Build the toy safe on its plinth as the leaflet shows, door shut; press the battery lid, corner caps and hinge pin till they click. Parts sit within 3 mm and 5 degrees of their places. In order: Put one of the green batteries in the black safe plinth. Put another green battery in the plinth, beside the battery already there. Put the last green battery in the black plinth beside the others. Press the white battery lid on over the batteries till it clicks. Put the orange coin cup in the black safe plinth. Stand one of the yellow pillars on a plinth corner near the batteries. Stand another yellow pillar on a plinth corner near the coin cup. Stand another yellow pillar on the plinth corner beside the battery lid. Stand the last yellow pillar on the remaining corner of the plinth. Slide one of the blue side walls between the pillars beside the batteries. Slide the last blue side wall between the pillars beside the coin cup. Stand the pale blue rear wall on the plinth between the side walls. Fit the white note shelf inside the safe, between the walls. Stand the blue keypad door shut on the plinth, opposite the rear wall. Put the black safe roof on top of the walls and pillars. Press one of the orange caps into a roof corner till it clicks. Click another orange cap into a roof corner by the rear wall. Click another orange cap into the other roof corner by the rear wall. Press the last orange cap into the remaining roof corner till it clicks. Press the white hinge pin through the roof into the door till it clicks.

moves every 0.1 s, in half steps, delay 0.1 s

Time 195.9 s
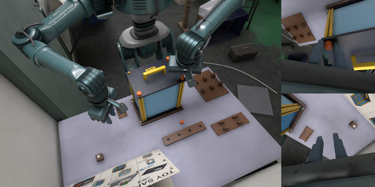C555 R459642321499600501470500405024e399584365 L530635359505596527401501516024e578562396

L500476500
L500464500500498500504
L502458499500494500500
L503468492503478501500e497480504
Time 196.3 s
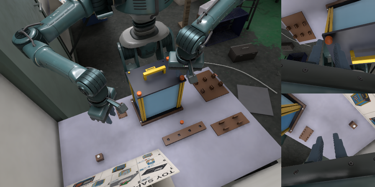C555 R459642321499600501470500405024e399584365 L530628359504596526401501514028e579559397

L501490484507456501500
L500506478509440500500
L501514475512432501500
L503514474511430504500
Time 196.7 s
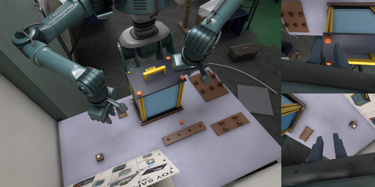C555 R459642320499600501470500405024e399583365 L530628355492595532403501475028e578561397

L503514474509430504500
L501512470507430505500e515512503
L501512470507430505500e518510504
L500516469506430508500e524510508
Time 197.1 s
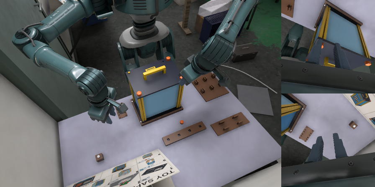C555 R459642321499600501470500405024e399584365 L530631349473592529428501431028e581564397

L500520469506430508500
L502524468505432509500
L503530467503432510500
L503546470502434508500
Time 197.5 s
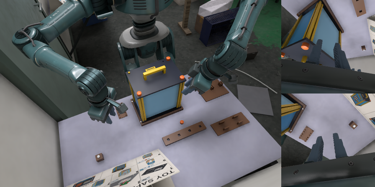C555 R459642320499600501470500405024e399583365 L531636342456589514471500404028e588568400

L503568471502442508500e520526508
L503588479499458507500
L501604488499480503500
L501612497500494500500
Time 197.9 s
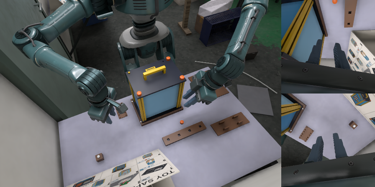C555 R459642321499600501470500405024e399584365 L531653338450587500501501400028e590577400

L500614500
L500612500e473574496
L500608500e468574498
L500592500e465562498
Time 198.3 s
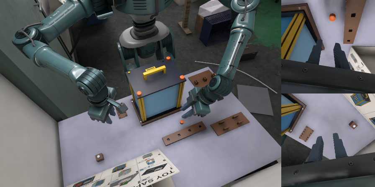C555 R459642320499600500470500405024e399584365 L531677338450587500501501400028e584593399

L500564500
L500536500
hold
hold
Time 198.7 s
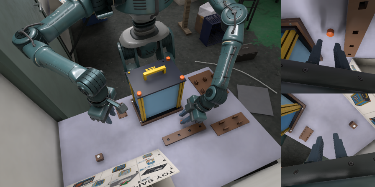C555 R459642320499600500470500405024e399584365 L531686338450587500501501400028e580600399

hold
L502500499
hold
hold
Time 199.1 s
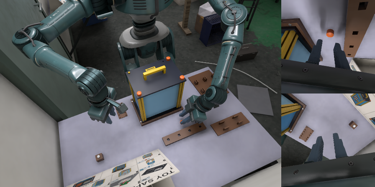C555 R459642321499600501470500405024e399584365 L531686338451587500501500400028e580599399

hold
L498514501
L498528501501500502500
L498536501
L500532500
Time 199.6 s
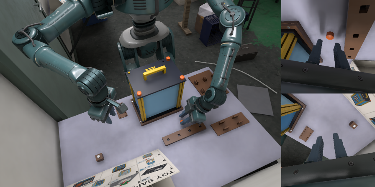C555 R459642321499600501470500405024e399584365 L531690338450587500501501400028e577604399

L502520499
hold
L500502500
L500500500500500500472
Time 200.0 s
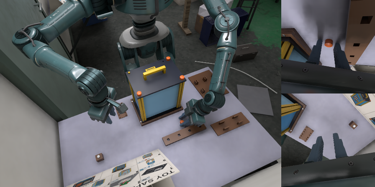C555 R459642321499600501470500405024e399584365 L531693338450586500501501400028e576606400

L500500500
hold
hold
hold
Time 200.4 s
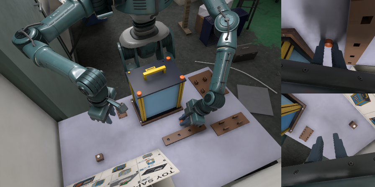C555 R459642321499600501470500405024e399584365 L531693338450586500501501400017e576606400

hold
L500484500
L500462500
L502432499
L500408500e542426494
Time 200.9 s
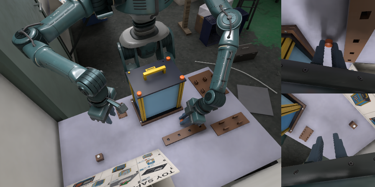C555 R459642320499600501470500405024e399584365 L531688338450587500501501400017e580600399

L500390500e541414497
L498386501e534416501
L500384500e530422507
L498386501e527426509
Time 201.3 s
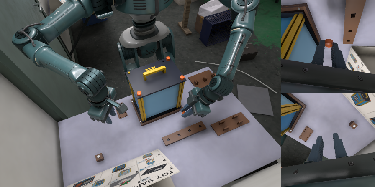C555 R459642321499600501470500405024e399583365 L531666338450587500501501400017e588583399

L493386504e518430509
L485390510501502502500e512430510
L469396518500506500500e503430510
L452406529500510500500
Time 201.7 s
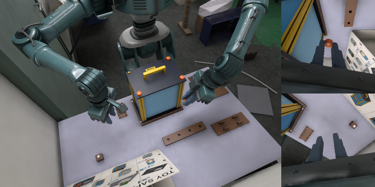C555 R459642320499600501470500405024e399584365 L529642339450586500501501400017e591567402

L430422540500512500500
L419438548500514500500
L410454552500516500500
L406464554501518502500e459466490
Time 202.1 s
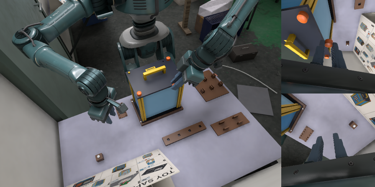C555 R459642321499600501470500405024e399584365 L514626348450587504492500400017e587558401

L405468555501518502500e454468490
L406470557500516500500
L404472558500516500500
L406476554500516500500
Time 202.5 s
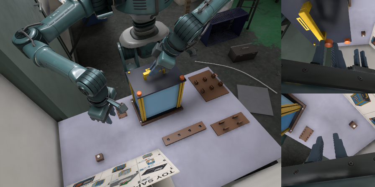C555 R459642320499600501470500405024e399584365 L494620360451587510479500402017e576552399

L415494550500516500500
L428514543501514502500
L447540532501508502500e460514487
L465558520500506500500e467520488
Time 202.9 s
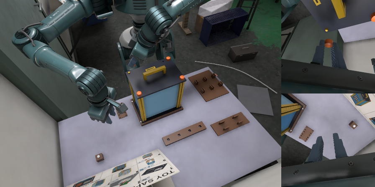C555 R459642321499600501470500405024e399584365 L477620370452586516469501405017e566552396

L483556511
L493542504
L500522500
L500508500
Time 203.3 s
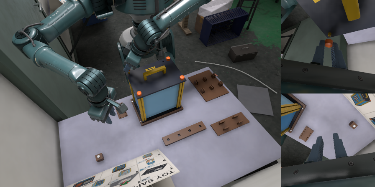C555 R459642320499600501470500405024e399584365 L474630372453587517467501406017e563557394

hold
L500500500
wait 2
L500502500
L500504500
L500510500
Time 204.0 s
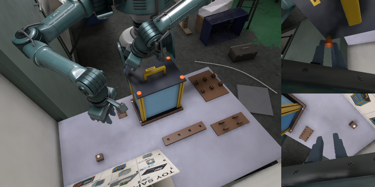C555 R459642321499600501470500405024e399584365 L474631372453587517467500406017e563557394

L500514500
L500516500
L500514500
L500510500502500499500
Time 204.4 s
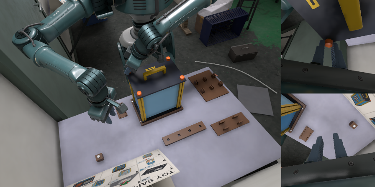C555 R459642320499600501470500405024e399584365 L474633372453587517467500406017e563559394

hold
hold
L503504501500500500500
hold
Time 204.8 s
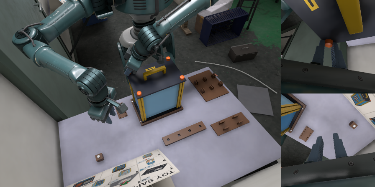C555 R459642321499600500470500405024e399584365 L474634372453586517467501405017e563559393

hold
L500504500
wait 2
L500508500
L498512501
L499514503
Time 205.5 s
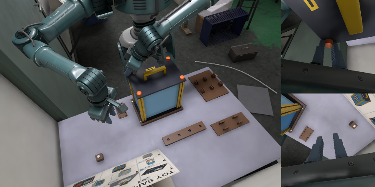C555 R459642321499600500470500405024e399584365 L473634371452586517468501405017e563559393

L499518503
hold
hold
L503510501
L505504502
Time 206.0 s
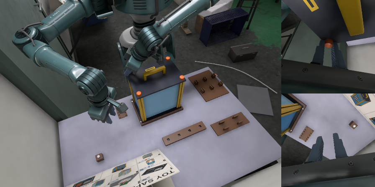C555 R459642321499600500470500405024e399584365 L473634372452586517468501405017e563560393

hold
hold
hold
L500504500499500498510
L500504500499500498507
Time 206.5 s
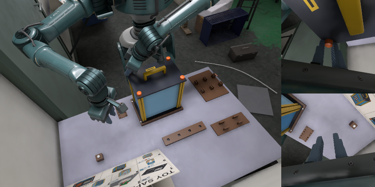C555 R459642321499600501470500405024e399584365 L474634372452586517467501405017e563559393

hold
hold
R496506496500506500500 L500492500
R488518490500514500500 L500476500
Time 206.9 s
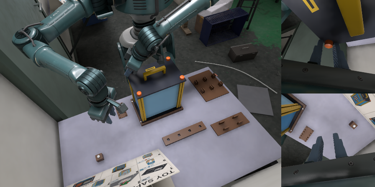C555 R459642320499600500469500405024e399584365 L474634372453587517467501405024e563559393

R476538479500530500500 L500454500
R464558464500548500500 L500432500e504462512
R454574454498560501500 L507432496e506462512
R449580452498566501500 L520448487500500496500
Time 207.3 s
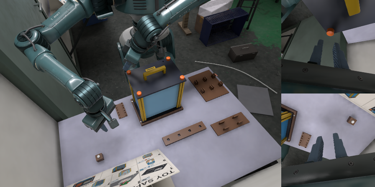C555 R452653314499600501441500419024e400587366 L474622371453587517467501405024e564552396

R448582450500568500500 L543474474498500492500
R447584448499568498500 L566498458495500487500
R448582450498566501500 L587514447494500483500
R452578455498562501500e531526486 L597520439495500480500e521498505
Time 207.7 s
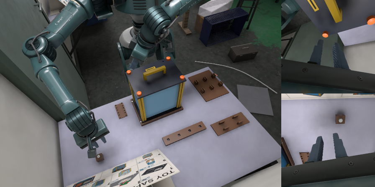C555 R440671303499600501410500456024e404594364 L487620363461591514468501405024e568550397

R464566464498548501500 L602522439494502479500
R480548479498526501500 L601520438492502479500
R494530492498510501500 L601520438492500479500
R498512496 L603520439491500478500e509504500
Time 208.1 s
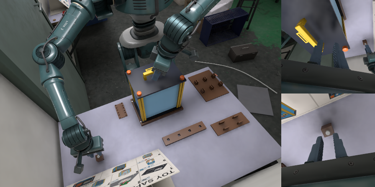C555 R435682298499600501402499478024e409598362 L509624350475596509467501406024e573551398

L602520439491500478500e504504500
L601518438492500479500e503510496
L599522439494500479500e499518494
L598524441492500479500e498520492
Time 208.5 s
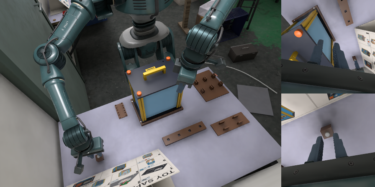C555 R435682298499600500402499479024e409598362 L530628337490599504467501406024e573554397

L582536449494500483500
L560552463495500487500
L536558477497500490500
L517550489
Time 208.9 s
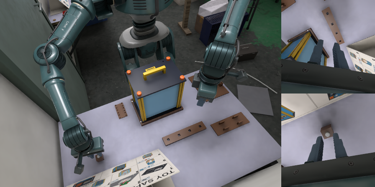C555 R435682298499600500402499478024e409598362 L544638329500600501467501406024e572561395

L504532496
L500514500
hold
hold
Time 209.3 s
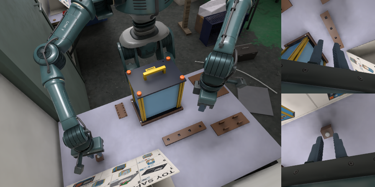C555 R435682298499600500402499478024e409598362 L544642329500600501467501406024e572564394

hold
hold
R503512501501500497500
R503524501
R502530499
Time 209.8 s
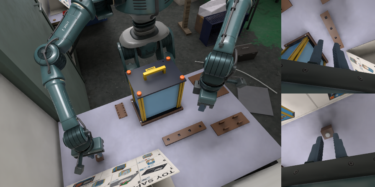C555 R435684298500600501402500478024e410600362 L544642329500600501467501406024e572564394

R501526497
R502516499
R500506500
hold
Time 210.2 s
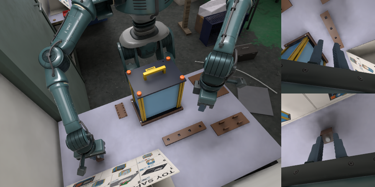C555 R435688298500600500402500478024e412601362 L544642329500600501467501406024e572564394

R500500500500500500476
hold
hold
hold
hold
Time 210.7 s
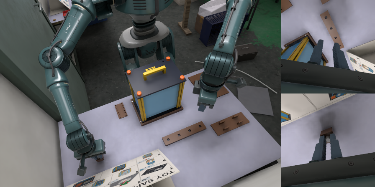C555 R435688298500600501402500478010e412601362 L544642329500600501467501406024e572564394

hold
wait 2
R500484500
R500466500
R500446500
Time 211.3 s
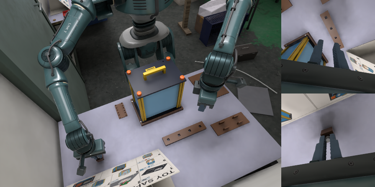C555 R436686298500600500402500478010e411601362 L544642329500600501467501406024e572564394

R500430500
R500408500
R501392502502500499500
R502384504
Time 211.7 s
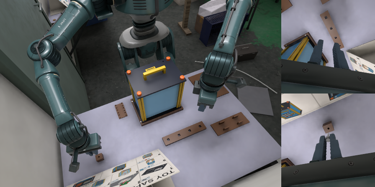C555 R436666298500600500402500478010e404592363 L544642329500600501467501406024e572564394

R505386511502496499500
R517392525500488500500
R528402542500478500500
R542422561502468499500
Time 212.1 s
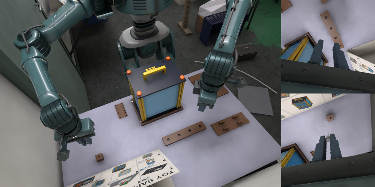C555 R439644303500600500404500471010e398584366 L544642329500600501467501406024e572564394

R552440577502460499500
R560460588501456502500
R563472594501452502500
R566480594503450501500e492492506
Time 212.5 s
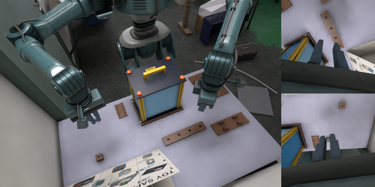C555 R451634320500600500418500443010e394581369 L544642329500600501467501406024e572564394

R566480594502450499500e498490501
R567480596502452499500e507488492
R568480598502452499500e516492487
R567480596503450501500
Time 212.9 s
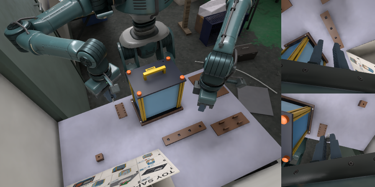C555 R464629340500600500443500418010e395579369 L544642329500600501467501406024e572564394

R569480595502450499500
R570482594502450499500
R573480591502450499500
R579478585500452500500
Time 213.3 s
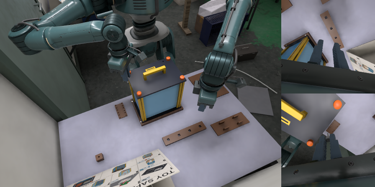C555 R479624360500600500476500403010e404578362 L544642329500600501467501406024e572564394

R585478580500452500500
R591478573500452500500
R593480567502452499500e621480464
R589486560502456499500
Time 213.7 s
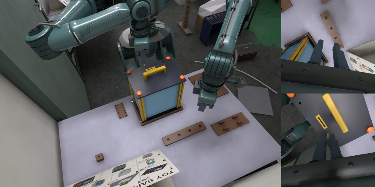C555 R497620376499600500511500401010e427575352 L544642329500600501467501406024e572563394

R581494553502460499500
R566516541500468500500
R546536528499478498500
R524544517501488497500
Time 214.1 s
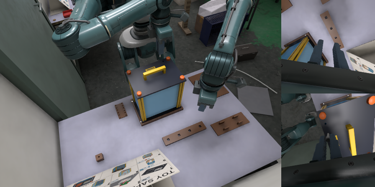C555 R511623385499600500534500406010e446576350 L544642329500600501467501406024e572563394

R510538506
R503524501500498500500
hold
hold
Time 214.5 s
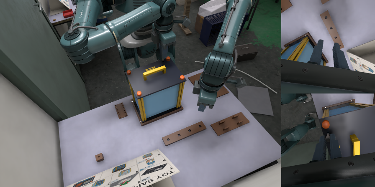C555 R513628386499600500536500407010e447579350 L544642329500600501467501406024e572563394

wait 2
R500502500
R500504500502500499500
R500512500
R500520500
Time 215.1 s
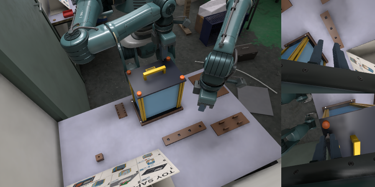C555 R513629386500600501536501407010e447580350 L544642329500600501467501406024e572563394

R500524500
R500522500
R500514500
hold
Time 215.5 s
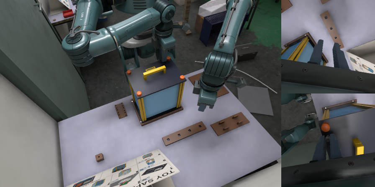C555 R513633386500600501536501407010e446582350 L544642329500600501467501406024e572563394

hold
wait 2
R500504500
R500508500
R500510500
